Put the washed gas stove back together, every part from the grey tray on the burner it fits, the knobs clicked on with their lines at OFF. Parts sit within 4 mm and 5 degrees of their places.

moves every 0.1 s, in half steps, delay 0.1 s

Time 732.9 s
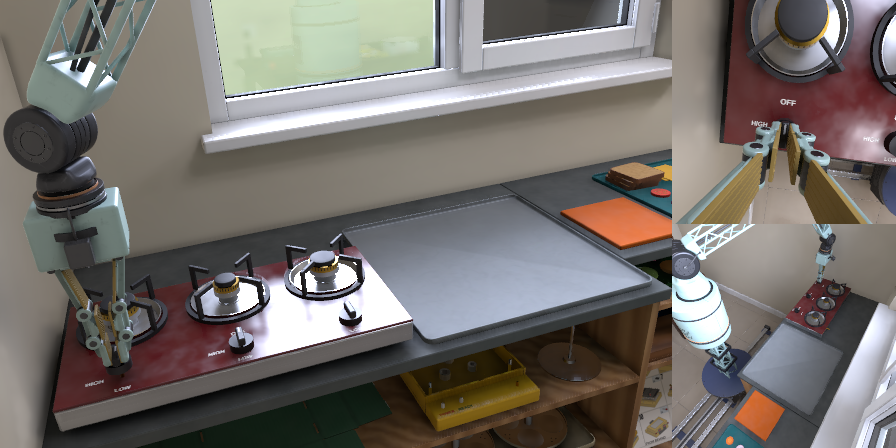C525 R407633434500600500595500531010e487462425

R502510499
R500510500
R500512500
R500512500
R500514500501500502500
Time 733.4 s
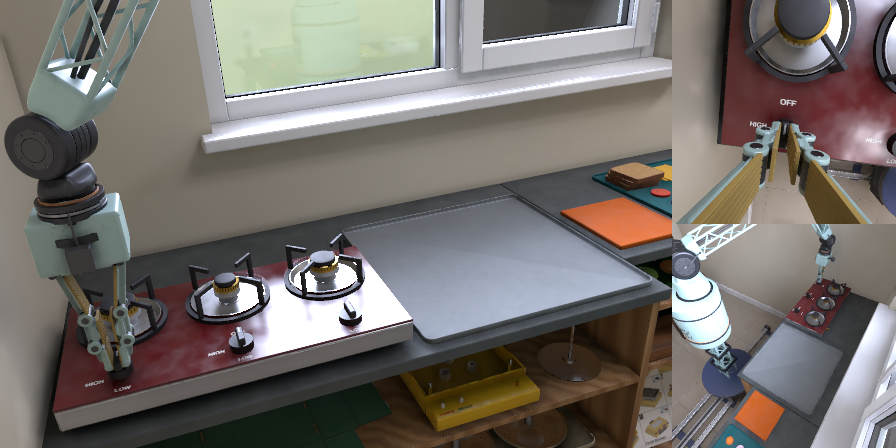C525 R407636434500600500595500531010e487464425

R500514500
hold
hold
hold
R500502500
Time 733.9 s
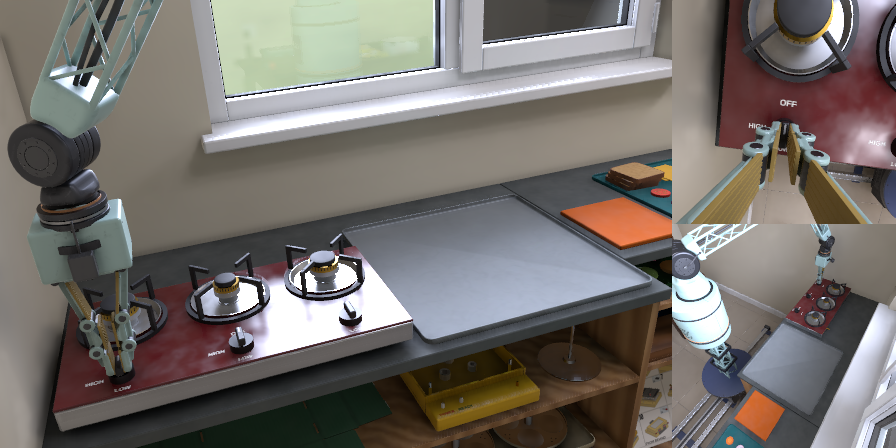C525 R407637434500600500595500531010e486466424

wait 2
R500510500
R500518500
R500526500
R500532500
R500532500
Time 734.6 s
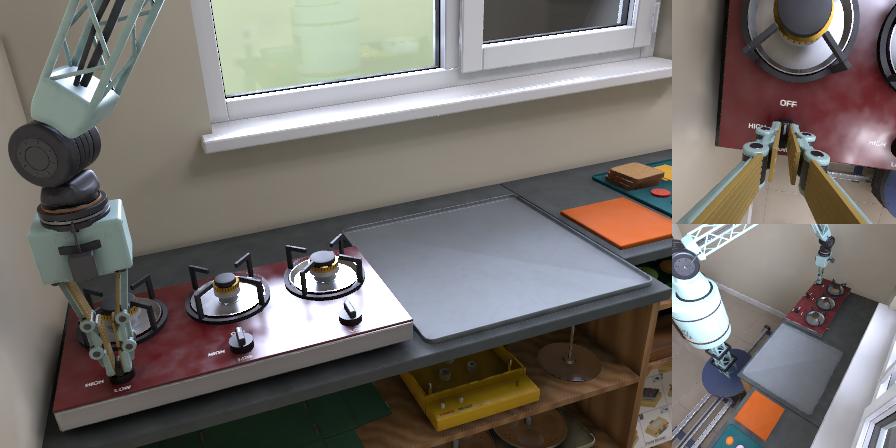C525 R407638434500600500595500531010e486466425

hold
hold
R499516498
R499500498
R500498500
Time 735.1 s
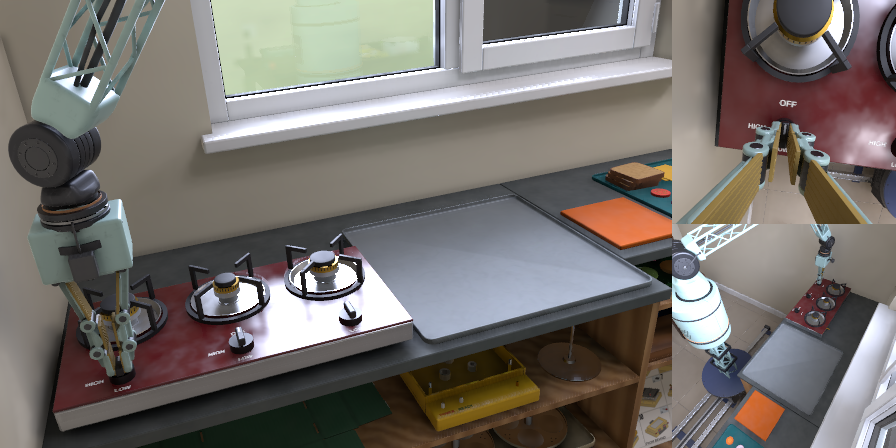C525 R407638434500600500595500531010e486466425

hold
hold
R499498498500500500513
hold
hold
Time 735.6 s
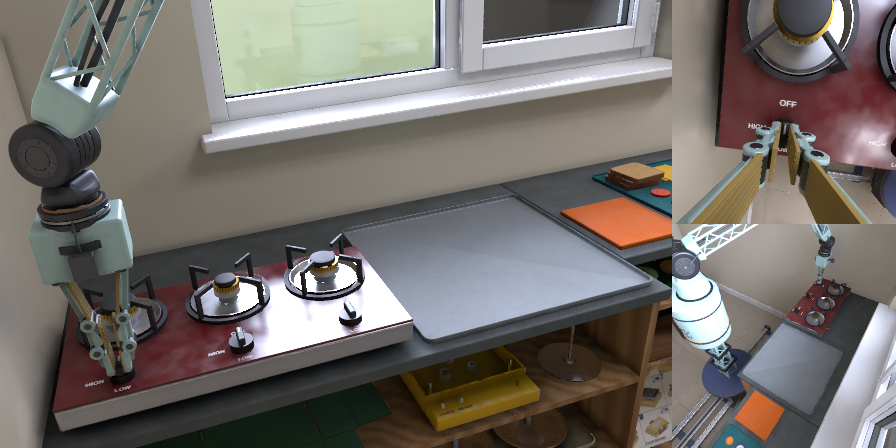C525 R407638434500600500595500531011e486466425

R500498500
hold
hold
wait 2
R502480499
R502456496
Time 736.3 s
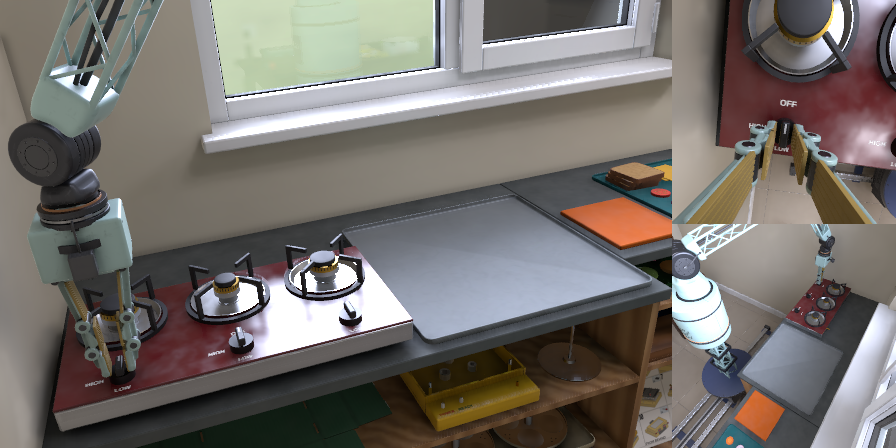C525 R407637434500600500595500531024e486466425

R502424490
R504406486500500497540
R506396482500500497540
R507396481500500497540
R506402482499500498540
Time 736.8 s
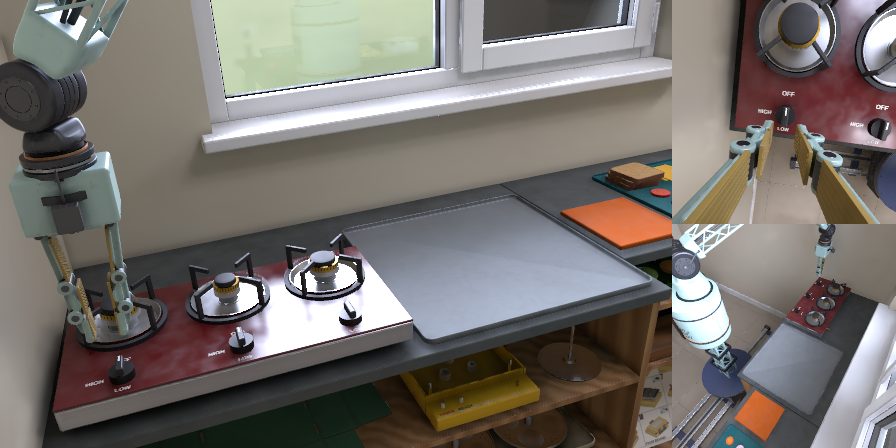C525 R408616431499600500595501531039e491450422

R506412482500500497534
R504440483
R503470487
R501492494
R502498499499500498500
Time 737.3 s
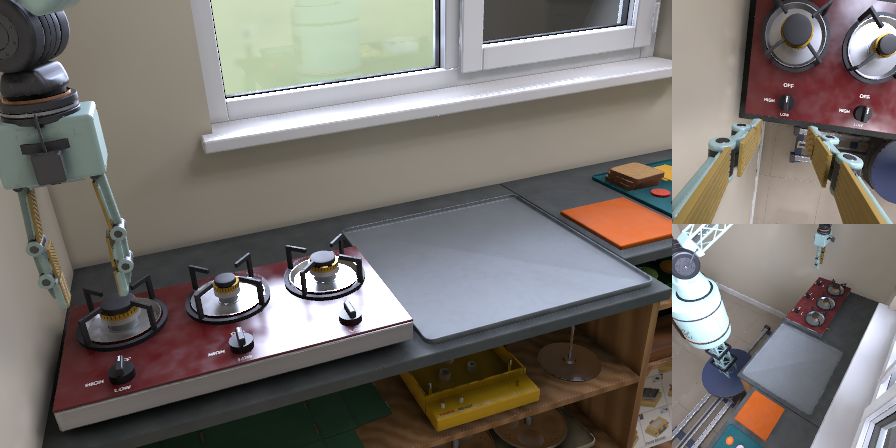C525 R409600427499600501595500531071e497437419

hold
hold
hold
hold
hold
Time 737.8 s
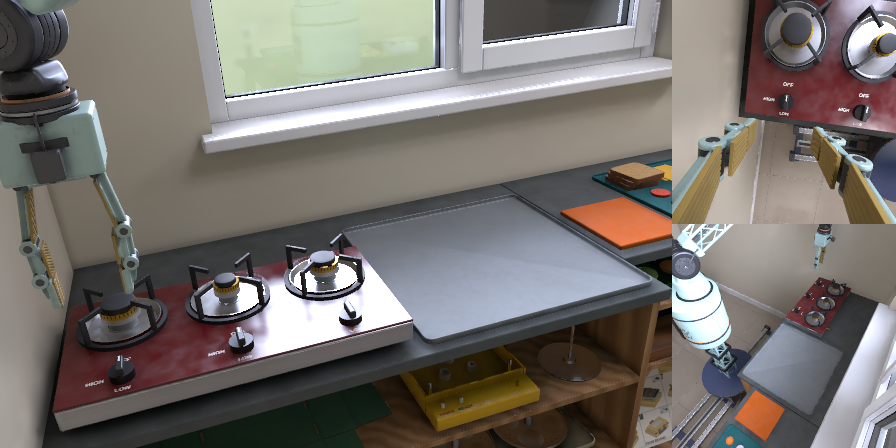C525 R409600427500600500595500531080e497437419

hold
hold
hold
hold
hold
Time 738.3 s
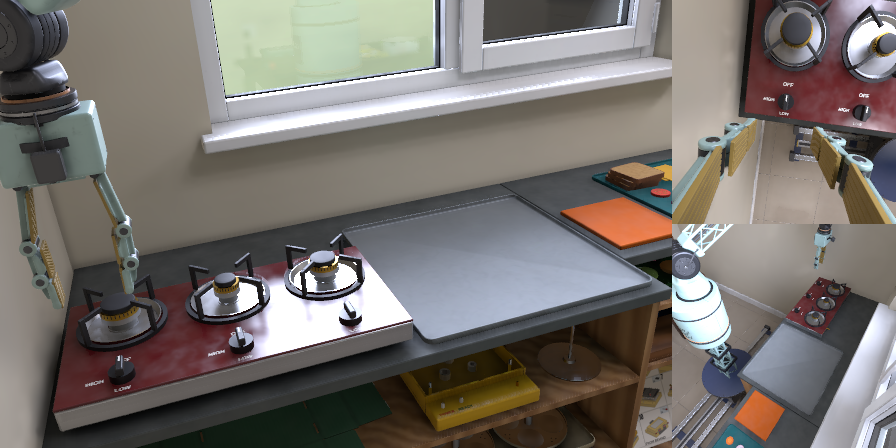C525 R409600427500600500595500531080e497437419

done
